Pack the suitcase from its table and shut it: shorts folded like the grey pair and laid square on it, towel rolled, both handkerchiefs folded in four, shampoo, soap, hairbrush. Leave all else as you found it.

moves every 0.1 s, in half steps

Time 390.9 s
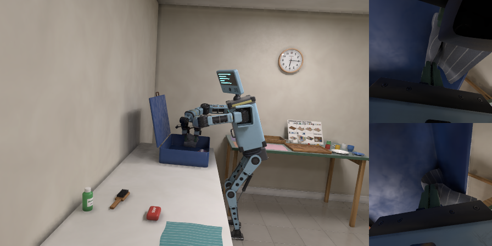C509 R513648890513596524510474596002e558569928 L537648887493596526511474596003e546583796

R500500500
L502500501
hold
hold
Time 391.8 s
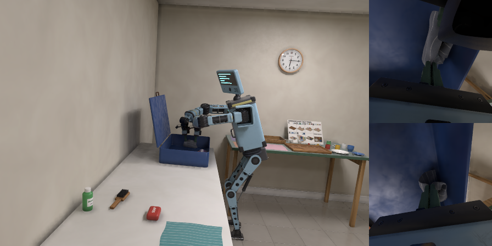C509 R513648890513596524510474596002e558569928 L537648888493596526511474596003e546583796

R498502489 L499502487
R495504475 L498504474
R496506466 L497508469
R495508468 L495508468e503496471
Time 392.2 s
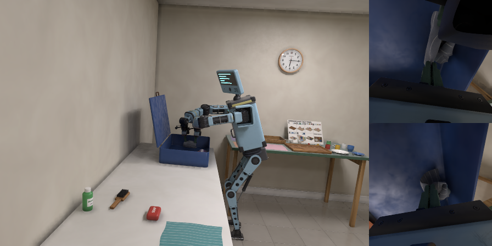C509 R513649884513596524510474596002e558571923 L536649882493596527511474596003e546584792

R496510471 L497508469
R497510472 L496508471
R497510469 L497512472
R497512469 L498514470
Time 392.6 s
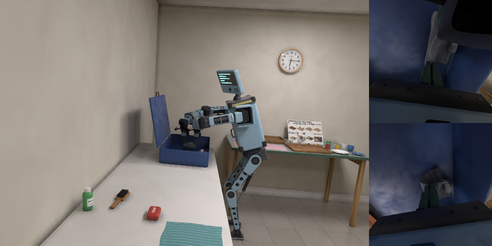C509 R512651879513596524510474596002e559574915 L536651877493596526511474596003e547584786

R497516469 L497516469
R496516471 L497516469
R497516472 L497516469
R497512479 L497514472
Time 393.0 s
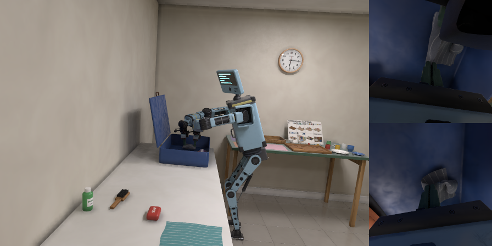C509 R511654872513596524510474596002e561579905 L535655870493596527511474596003e549585780

R498506489 L497508483
L499502494
hold
hold
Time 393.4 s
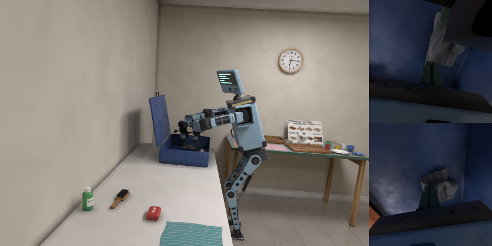C509 R511655871513596524510474596002e562580903 L535656868493596526511474596003e550586778

hold
hold
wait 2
R500498500
Re495496504 L500498500
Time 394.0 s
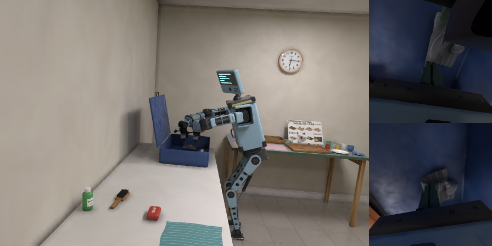C509 R511655871513596524510474596002e562580903 L535656868493596526511474596003e550586778

R499498502e488498514 Le492502497
R499498502e481500521 L500498500e489508495
Re478502526 L499496502e487516494
R498496499e478504526 Le486522493
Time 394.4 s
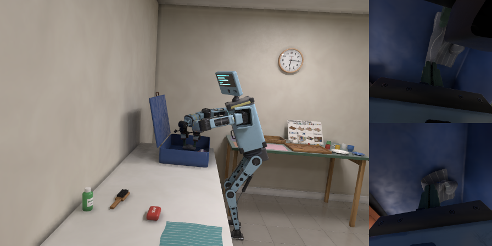C509 R511655871513596524510474596002e559580907 L535656868493596526511474596003e548588777

Re478508526 Le486526493
Re480510523 Le486526493
Re482512519 Le487524494
Re487514515 Le489526495
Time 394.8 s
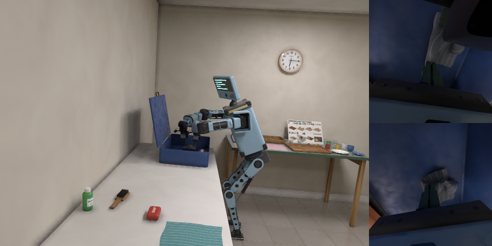C509 R511654871513596524510474596002e555582912 L535655868493596527511474596003e545594776

R500500500e489512512 L500500500e491522496
Re491514511 Le491522496
R500502500e492514509 Le492520497
Re494512506 Le494516498
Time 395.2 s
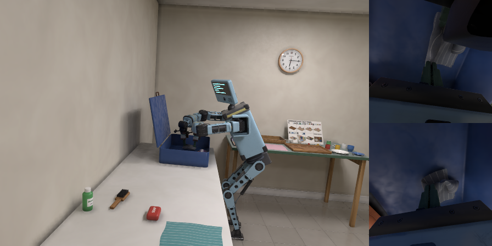C509 R511655871513596524510474596002e552585915 L535656868493596526511474596003e543599776

Re496508502 L500500500e496510499
R500502500
hold
hold
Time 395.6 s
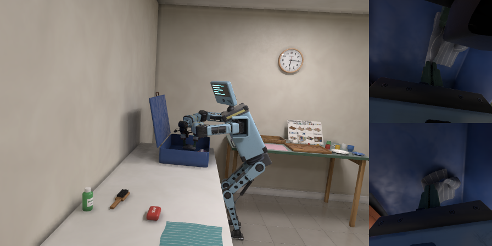C509 R511654871513596524510474596002e552586916 L535655868493596526511475596003e542600775

hold
hold
hold
R499488504500502500500 L502486508502500501500
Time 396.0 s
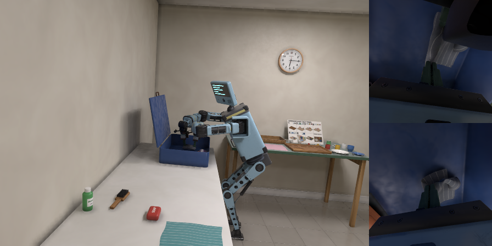C509 R511655871513596524510474596002e552586915 L535655868493596526511474596003e542600775

R501474510 L503472517
R500468514 L504466519
R502470516 L502470518
R502470516501500498500 L502472516
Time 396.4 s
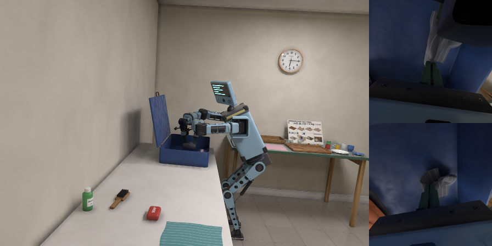C509 R512648874513596524511474596002e552582919 L535648872492596527511474596003e541597779

R500474514 L503474514
R501476513 L502476511
R502478511 L502476511
R501478510 L502478511
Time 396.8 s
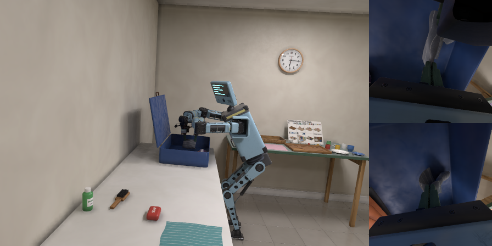C509 R512642876514596525511474596002e552579922 L536643874492596527511474596003e540594782

R501482510 L501482510
R501490506 L501490506
hold
hold
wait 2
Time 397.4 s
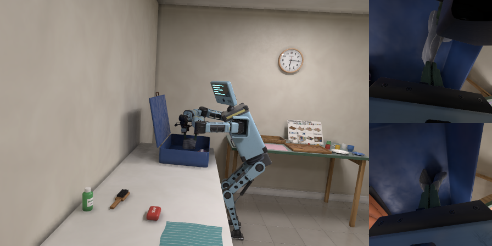C509 R512640877514596524511474596002e552577923 L536641875492596527511474596003e540593783

R499510490 L499510490
R501518481 L502518479
R502520475 L502520475
R502518475 L504518476
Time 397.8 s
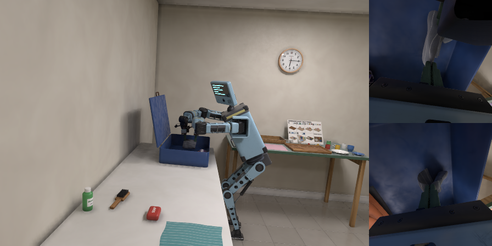C509 R512643875514596525511474596002e552579920 L536643873492596527511474596003e541595779

R503518478 L506518477e507502476
R504518479 L506518477
R506516477 L504514476
R505514474 L507514476
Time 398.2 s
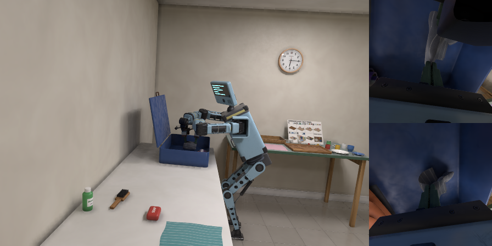C509 R513647869514596524511474596002e552582916 L537647867492596527511474596003e542596774

R505514474 L507516476
R507512478 L507514478
R503508488 L504508486
hold
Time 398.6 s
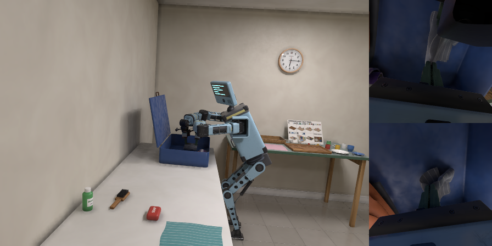C509 R514649864514596525511474596002e553584912 L538650862492596527511474596003e544598770

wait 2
R500500500
hold
R499500502
R499500504 L501500506 B500502500
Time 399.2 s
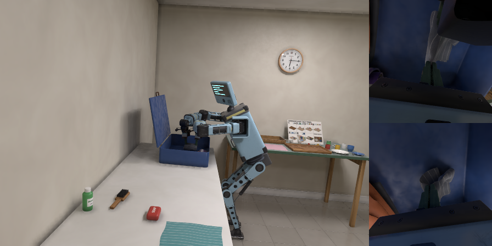C509 R514650865514596524511474596002e553584912 L538650862492596527511474596003e544598770

R502500508 L502500508 B500504500
R501500510 L502500511 B500506500
R500500514 L503500514 B500508500
R502500518 L502500518 B500509500
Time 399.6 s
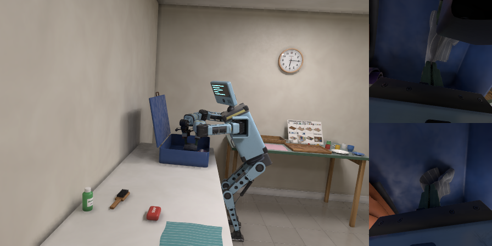C509 R514650865514596524511474596002e552584912 L538650863492596527511474596003e543598770

R502500523 L503500521 B500510500
R503500524 L503500524 B500512500
R502500526 L504500527 B500514500
R503500528 L503500528 B501515500
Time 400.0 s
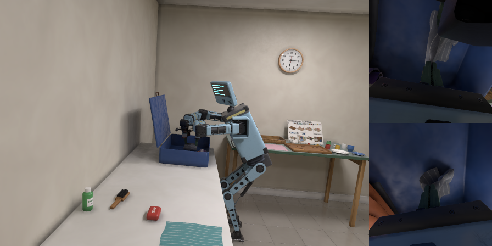C509 R514650865514596524511474596002e551582913 L538650863492596527511474596003e540598770

R503500528 L503500528 B501515500
R503500531 L503500531 B500515500
R505500532 L505500532e492494533 B500516500
R505500532 L506498531 B500516500
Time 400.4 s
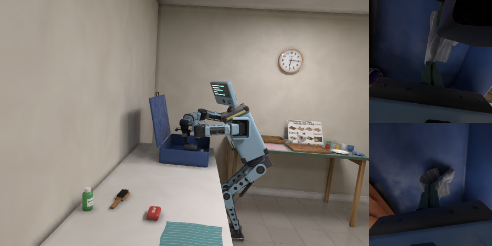C509 R514650865514596524511474596002e550581913 L538650863492596527511474596003e538598770

R502500530 L504498529 B500515500
R503500528 L502500530 B500515500
R503500528 L503500528 B500514500
R504500527 L504500527 B500513500
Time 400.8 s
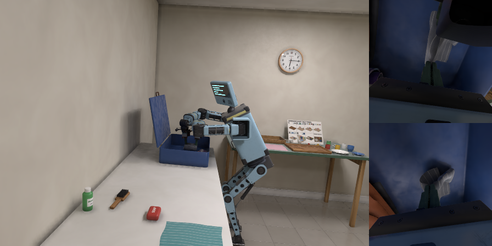C509 R514650865514596524511474596002e550580913 L538650863492596527511474596003e536598770

R503500524 L503500524 B500512500
R502500523 L503500521 B500511500
R501500517 L502500518 B501509500
R502500516 L503500514 B501508500
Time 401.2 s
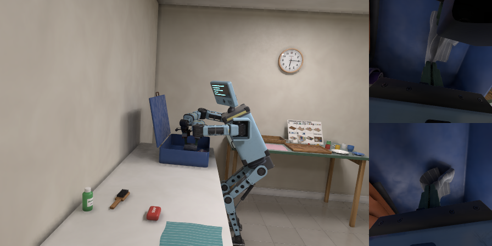C509 R514650864514596524511474596002e550580913 L538650862492596527511474596003e535598770

R501500513 L501500510 B500506500
R500500507 L502500508 B500504500
hold
hold
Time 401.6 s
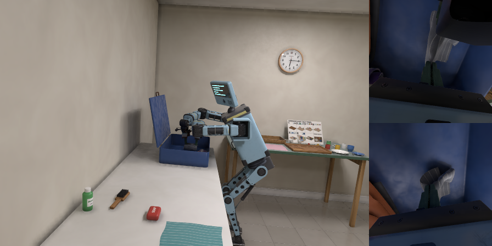C509 R514649864514596525511474596002e549580912 L538650862492596527511474596003e534598770

R499510490 L499508490
R502518479 L501516477
R502520472 L500520471
R499518473 L497520472
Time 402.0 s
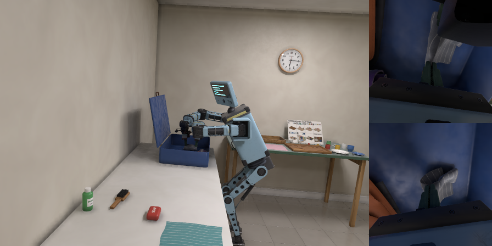C509 R514652861514596525511474596002e549582909 L538653858492596527511474596003e535600766

R498518474 L498518474
R497518476 L498518477
R498518477 L498516477
R498516477 L498516477
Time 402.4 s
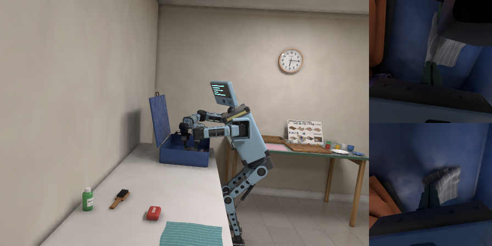C509 R514656855514596525511474596002e548585904 L537657853492596527511474596003e536602761

R497514479 L497516479
R497514479 L497516479
R497516479 L499514480
R498514482 L498512482
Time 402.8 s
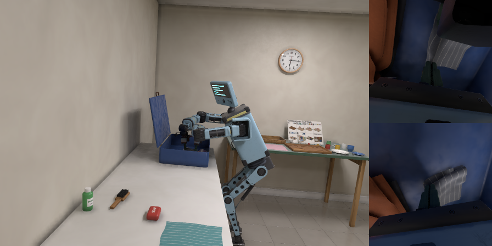C509 R513660851514596524511474596002e548587899 L537660849492596527511474596003e537604756

R498508492 L499508490
hold
L500500500
R500500500
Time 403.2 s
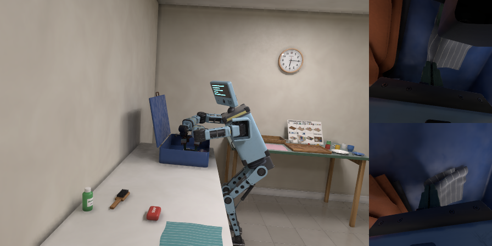C509 R513661849514596524511474596002e548588897 L537661847492596527511474596003e537605755

hold
hold
hold
L498500499
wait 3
R500504500502498501500 L500504500501500498500
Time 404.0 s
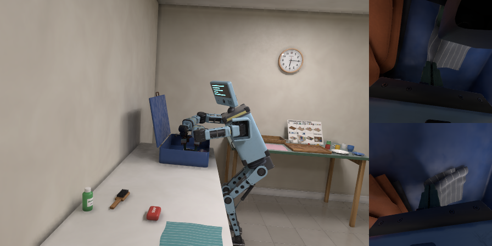C509 R513661849514596524511474596002e548588897 L537661847492596527511474596003e537605754

R500508500504498501500 L501508498503500499500
R499510497506500499500 L499508497504500501500
R499508497 L499506497504500501500
R499504494503500499500 L501504496503500499500
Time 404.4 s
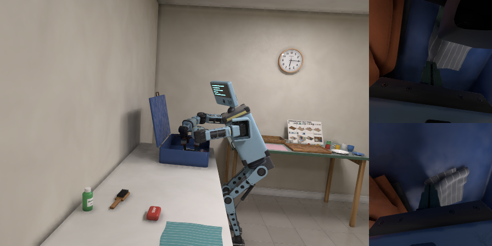C509 R513662849514595527511471595002e548589895 L536663847493595530511471595003e538606753

R499502494 L499502494503500499500e502496489
R499502494502500501500 L498502492
R498502492502500501500 L498502492
R498502489 L499500490501500498500
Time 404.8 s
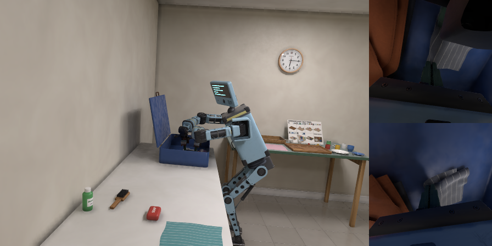C509 R513662848514595528511470595002e548590893 L536663845493595531511470595003e539606750

R499500487 L499500487
R499500487 L499500487
R497500486 L500500486
R497500483503500499500 L498500484
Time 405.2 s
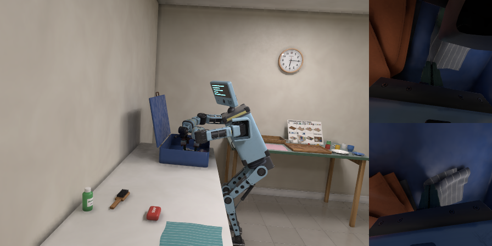C509 R513662845514595529511470595002e548590890 L536663842493595531511469595003e540606747

R498500484 L498502484
R499502490 L499502490
L499500497
hold
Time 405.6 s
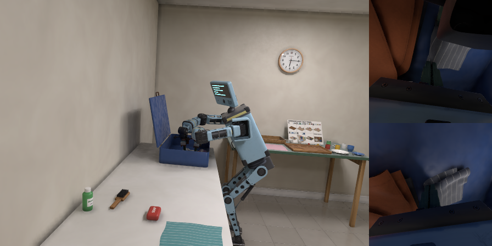C509 R512662842514594530510469594002e549591886 L536663840493595531511469595003e540606745

hold
hold
hold
R499500502500500500518 L500500500500500500517
hold
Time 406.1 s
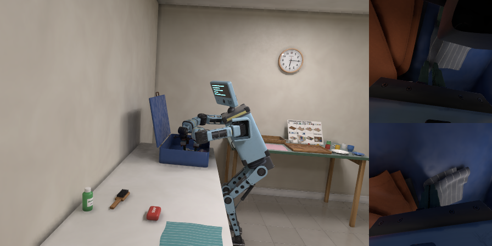C509 R512662843514594530511469594009e549591886 L536663840493595531511469595017e540606745

hold
hold
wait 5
R498498499 L500498500
L500496500
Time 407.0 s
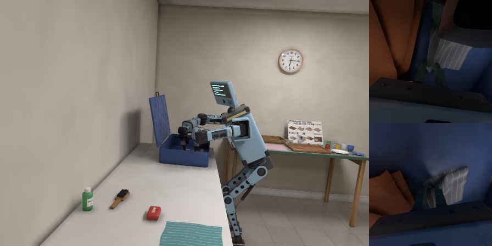C509 R512662842514594530511469594020e549591886 L536663840493595531511469595020e540606745

R500496500
R501494498 L499496497
R499490497497500501500 L499490497
R499486494 L499484494497500501500
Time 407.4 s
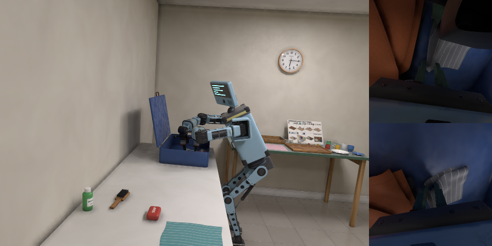C509 R512660842514595529511470595020e549590887 L536661840493595531511470595020e540605745

R499482494494500501500 L499482494494500501500
R501478496493500500500 L501478496494500501500
R501476498493500500500 L501476498493500500500
R501476498493500500500 L500476500493500500500
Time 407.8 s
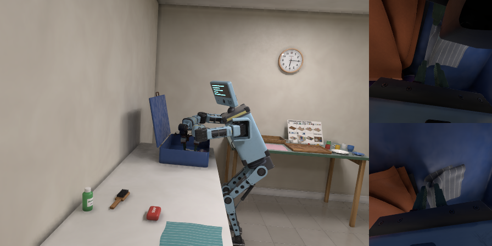C509 R512656841514596524511475596020e548587889 L536656839493596526511475596020e539602746

R500476500492500502500 L499474502492500502500
R497474501492500502500 L500474500490500501500e491470518
R500472500490500501500 L500472500490500501500
R500476500490500501500 L500476500492500502500
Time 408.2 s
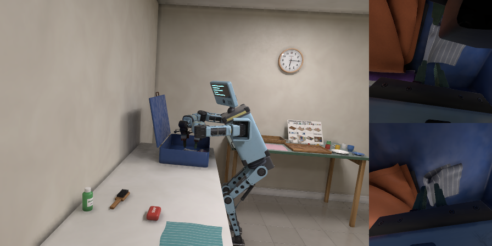C509 R512650841513598517511482598020e548584894 L536650839492598520511481598020e538596750

R500488500
R500498500
L500500500
hold
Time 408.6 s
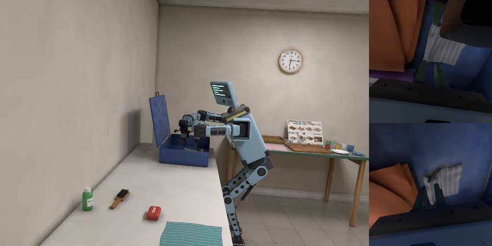C509 R512649841512598516511483598020e548583895 L536649839491598519511482598020e537595751

R500496500 L500496500e502508501
R500484500e503486499 L500484500e503516502
R500466500501500503500e504478501 L498468499499500502500e508516503
R499450502e507466500 L498452499e511506505
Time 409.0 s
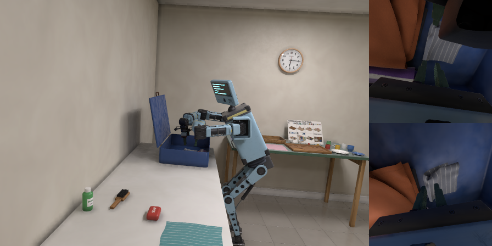C509 R512643841511598516511483598020e549581896 L535644839491598519511483598020e538597751

R499444502e509458497 L499446502e513494506
R500452500e509462494 L500452500e513488506
R498456499e510464492 L500458500e514484504
R500462500e512466493 L500462500e515482503
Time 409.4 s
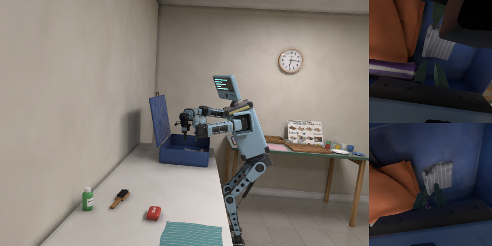C509 R512632841511598516511483598020e551572894 L535633839491598518511483598020e541595752

R500464500e513464492 L500464500e518482502
R502464501e514466490 L500464500e521484504
R502474501e516472487 L501474498e526490505
R503494499499500497500e514486486 L503492499e526506505
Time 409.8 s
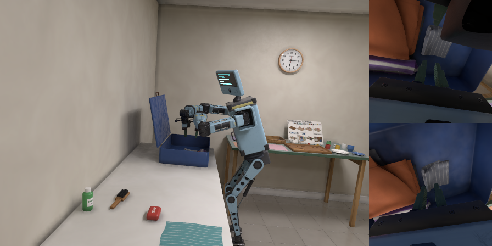C509 R512625841511598516511483598020e554564892 L535626839491598519511483598020e545591753

R501506498e507502490 L503506499499500497500e516518506
R500508500
hold
hold
